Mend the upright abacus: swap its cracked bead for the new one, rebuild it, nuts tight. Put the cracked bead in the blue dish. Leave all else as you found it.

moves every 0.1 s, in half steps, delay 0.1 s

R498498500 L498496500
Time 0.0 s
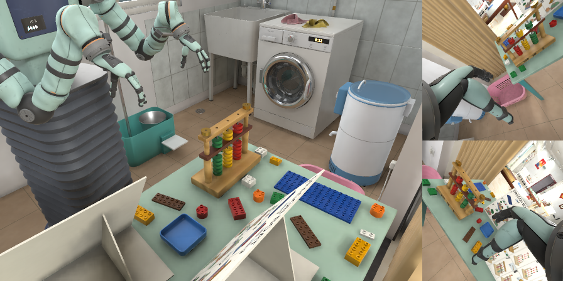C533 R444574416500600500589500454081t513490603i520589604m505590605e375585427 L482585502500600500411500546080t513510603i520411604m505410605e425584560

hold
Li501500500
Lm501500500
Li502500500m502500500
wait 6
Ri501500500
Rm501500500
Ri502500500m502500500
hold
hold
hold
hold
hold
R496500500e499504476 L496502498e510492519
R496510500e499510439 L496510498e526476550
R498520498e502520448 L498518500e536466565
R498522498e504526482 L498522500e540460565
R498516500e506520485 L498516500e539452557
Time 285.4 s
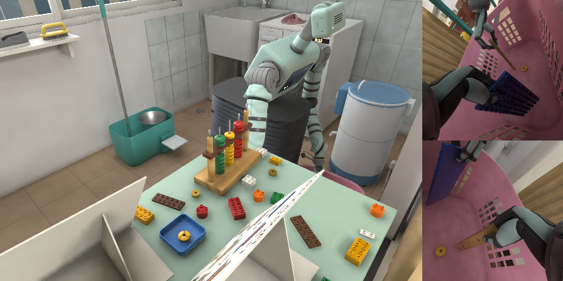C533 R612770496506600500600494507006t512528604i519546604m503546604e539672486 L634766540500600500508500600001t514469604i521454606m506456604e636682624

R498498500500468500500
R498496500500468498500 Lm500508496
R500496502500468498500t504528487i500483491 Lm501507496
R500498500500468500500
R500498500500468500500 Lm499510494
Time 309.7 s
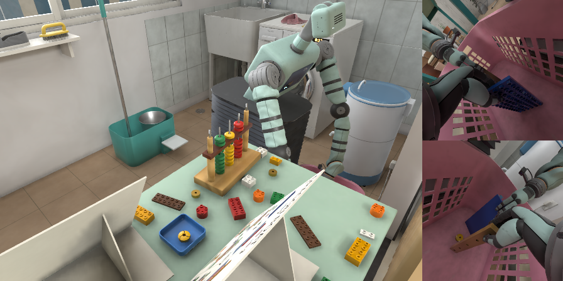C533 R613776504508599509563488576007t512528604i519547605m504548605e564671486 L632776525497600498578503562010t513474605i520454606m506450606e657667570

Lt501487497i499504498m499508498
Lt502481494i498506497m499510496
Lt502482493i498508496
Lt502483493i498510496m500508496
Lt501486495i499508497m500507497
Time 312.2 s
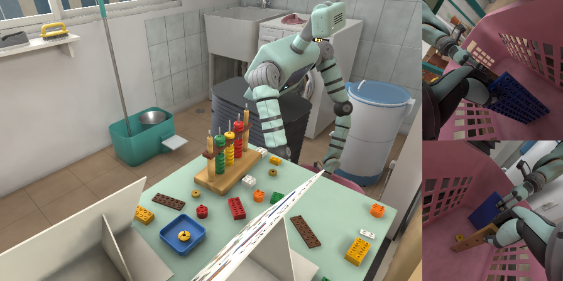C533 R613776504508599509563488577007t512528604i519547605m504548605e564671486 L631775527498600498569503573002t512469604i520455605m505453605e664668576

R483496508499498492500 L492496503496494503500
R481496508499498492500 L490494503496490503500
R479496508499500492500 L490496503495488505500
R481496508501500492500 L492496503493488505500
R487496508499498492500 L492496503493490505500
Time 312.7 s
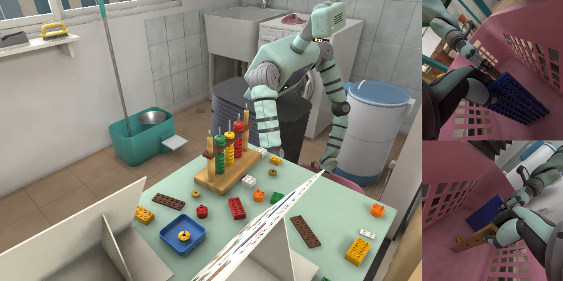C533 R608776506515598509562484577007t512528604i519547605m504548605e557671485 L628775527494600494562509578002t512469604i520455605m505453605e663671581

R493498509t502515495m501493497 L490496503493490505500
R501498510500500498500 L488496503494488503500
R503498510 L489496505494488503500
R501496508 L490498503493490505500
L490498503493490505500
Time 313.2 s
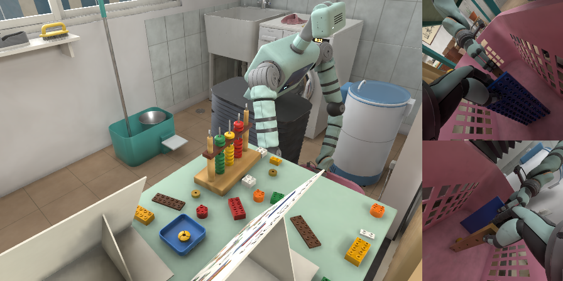C533 R608777508518598509561482578007t513528604i519547605m506548605e555673487 L625775528491599487553516583002t512469604i521455605m505453605e660675589

L490496503493488505500
R500496500 L492496501496488503500
L492496501496492503500
L492498499496494503500
L493498495
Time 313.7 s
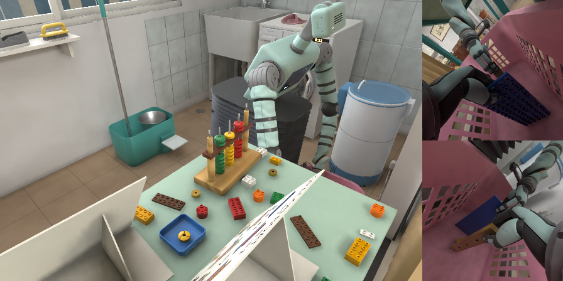C533 R608777508518598509561482578007t513528604i519547605m506548605e555673487 L623775527488598482544522587002t512469604i521455605m505453605e656678594

L493496493
L493496491
L493498491
hold
L498496500
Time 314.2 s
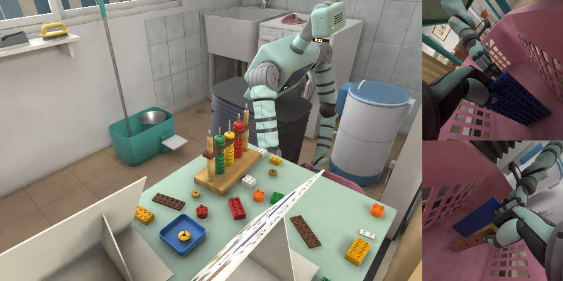C533 R608777508518598509561482578007t513528604i519547605m506548605e555673487 L621775525488597481543522587002t512469604i521455605m505453605e653678592

Lt503484494i497509496
hold
hold
R500496500500500498500
L498496500498500500500
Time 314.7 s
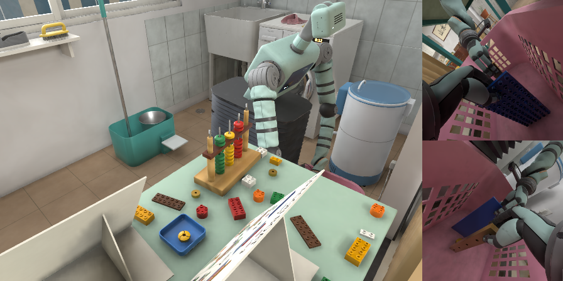C533 R608777508519598509560481578007t513528604i519547605m506548605e555673487 L621775525488597481543522587002t513469604i519455605m505454605e653678592

R498496502502500496500t503516495m499492496 L498496498498500502500
R498498502504500497500 L496496498496500502500
R500498502504500497500 L496496498496502502500
R500496500502500496500 L498496498496502502500
R498496500502500496500 L498498498496500502500
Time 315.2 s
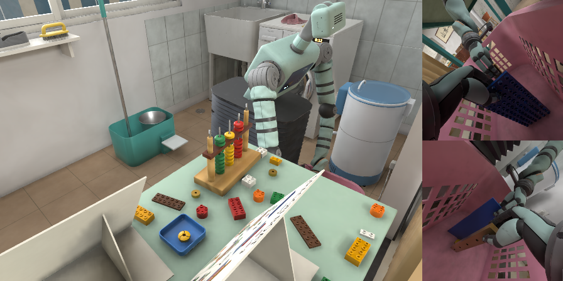C533 R608777508521597512560477577007t513527605i519547605m506547605e556674489 L620775524486597479544525586002t513469604i519455605m505454605e651678591

R498496502503498494500 L496498498496500503500
R500496502503498494500 L496496498
R500496500504500497500 L498496498496502502500
R498496500504500497500 L498496500
L496496500498500502500
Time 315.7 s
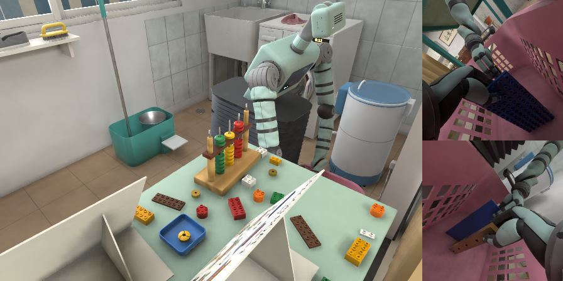C533 R608777508526595516558472576007t513527605i519547605m506547605e558675492 L620776523484595475544530585002t513469604i519455605m505454605e649678589

R500496502502500498500 L496496498496500502500
R500496502502500496500 L498496498496500502500
L500496500498500502500t501485494
R498496502502500498500 L498496500
L498494500498500502500
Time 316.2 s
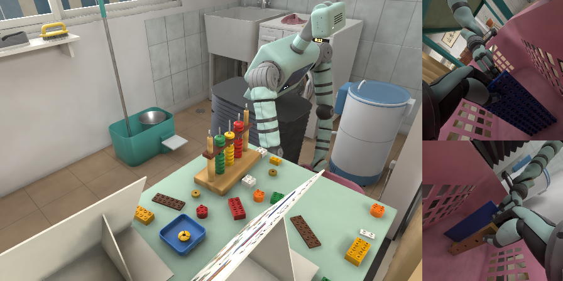C533 R608777508527595517557469576007t513527605i519547605m506547605e559676494 L619776522483595473543532584002t513469604i519455605m505454605e646678588

hold
L500496500
hold
Rt501516494m499494497
hold
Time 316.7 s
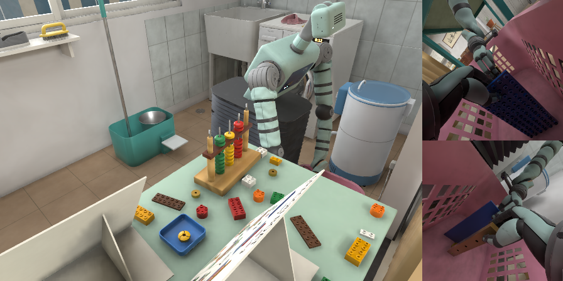C533 R607777508528594518557469576007t513528604i519547605m505547605e560676495 L619776522482594472543533584002t513469604i519455605m505454605e645678587

hold
R500496502
L500496502
R500496502 L500498502
R500498502
R500498502500500498500
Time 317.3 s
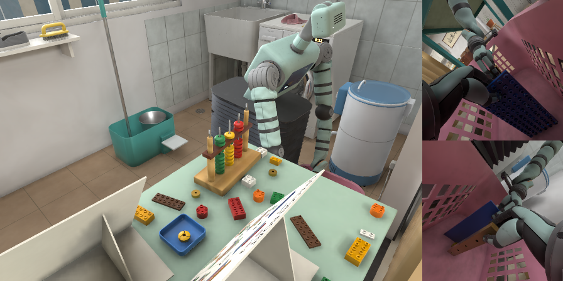C533 R607777508528594518557469576007t513528604i519547605m505547605e560676495 L619776522482594472543533584002t513469604i519455605m505454605e645678586

R500496502502500498500
R500496504 L500496502498500502500
R498496504502500498500e530506532 L500494502496500502500
R498492504e520504521 L500492502496500502500
R500490504502500498500e495500495 Le497500496
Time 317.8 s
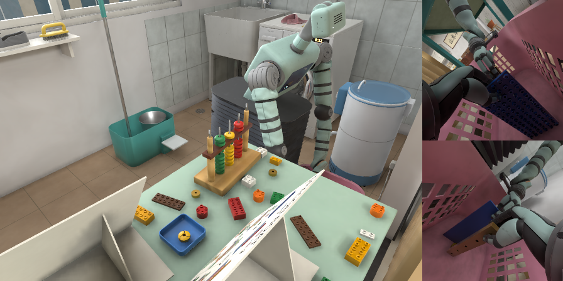C533 R608778508529593520557466575007t513528604i519547605m505548605e566677501 L619776522481594471543535583002t513469604i519455605m505454605e643678586

Re493500491 L500490500498500502500
R500490502502500498500 L500488500
R498486502 L500488502496500502500
R498486502502500498500 L498488502
R498484502 L500486502498500502500
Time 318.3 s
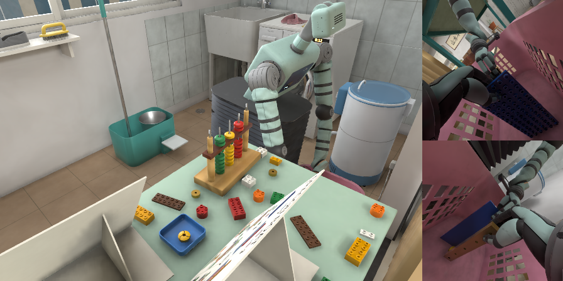C533 R607776508530593521556465575007t513528604i519547605m505548605e562677497 L619775522480593469542537583002t513469604i519455605m505454605e646679588

R500484502 L500484502
R498484500 L500486502
R498484500 L500486502t501486495m499509495
R500486502 L500486502
R500486502 L500488502
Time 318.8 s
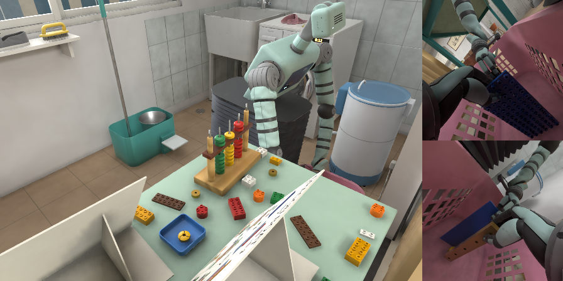C533 R607774508530593522556464574007t513528604i519547605m505548605e556675490 L619772522479593468542538582002t513469604i519455605m505454605e651679592

R500488502 L498490500
R500490502 L500492500
L500492502
hold
R500494502
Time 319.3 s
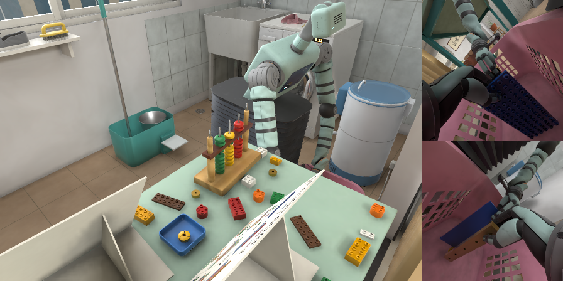C533 R607772508530593522556464574007t513528604i519547605m505548605e555674489 L619771522479593468542538582002t513469604i519455605m505454605e652679593

hold
hold
hold
R500492502e497504506 L500492500
R500490502502500498500e494502501 L500490500
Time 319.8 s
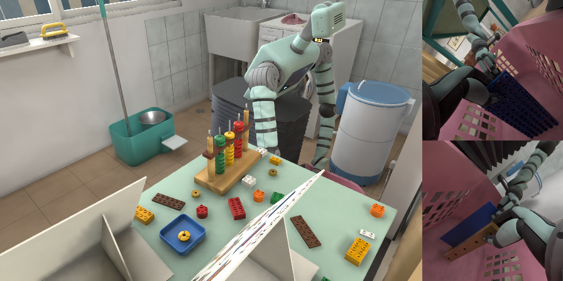C533 R608772508531593522556464574007t513528604i519547605m505548605e554674489 L619771522479593468542538582002t513469604i519455605m505454605e652678593

R498488502e495498495 L500488502
R500484500e493496491 L500486502
R498480500 L500482502
R498480502502500498500 L500480502
R500480502 L500480500
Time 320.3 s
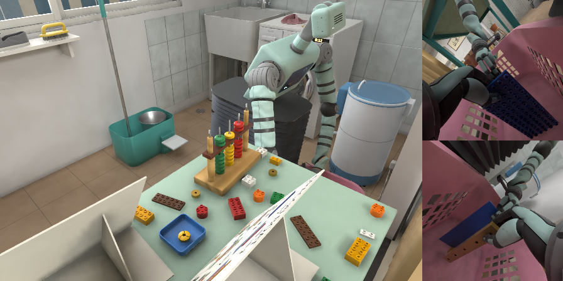C533 R607769508531592523556463574007t513528604i520547605m505548605e551673486 L619768522479593468542538582002t512469604i519455605m505454605e655678595

R500478502 L498480500
R500478500 L500480502
R500478500502498498500 L500478502
R500480500 L500478500
R500480502502500498500 L500482500
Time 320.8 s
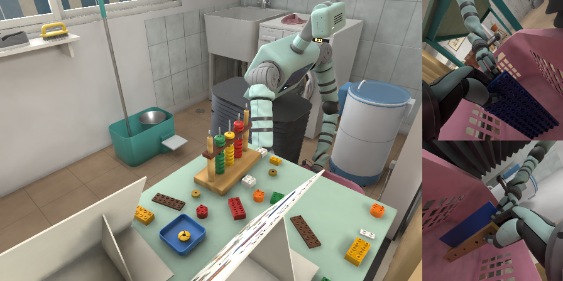C533 R607765508532592524556462574007t513528604i520547605m505548605e547670482 L619763522479593468542538583002t512469604i519455605m505454605e659678599

Rt501514495m500492496 L500488502
hold
hold
hold
Lt500486495
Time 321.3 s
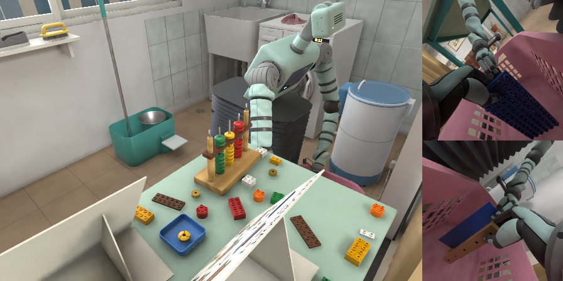C533 R607763508532591525555461574007t513528604i520547605m506548605e546669481 L619761522479593468542538582002t512469604i519455605m505454605e660677601

hold
L498498500
hold
hold
hold
R500494500 L502496500
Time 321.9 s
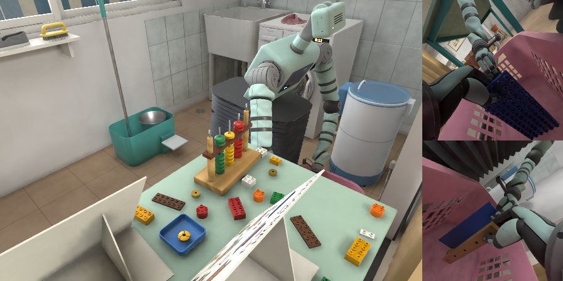C533 R607763508532591525555461573007t513528604i520547605m506548605e546669481 L619761522479593468542538582002t512469604i519455605m505454605e660677601

R502482498498500498500e502490504 L504484498e499486494
R504466497e504472515 L504466497498500498500e491464491
R502450496498500498500t502514496m499491496e507456523 L502448496e485446490
R500442500e505450525 L500442500498500500500e483440492
R498448502e509452529 L498448502e479442489
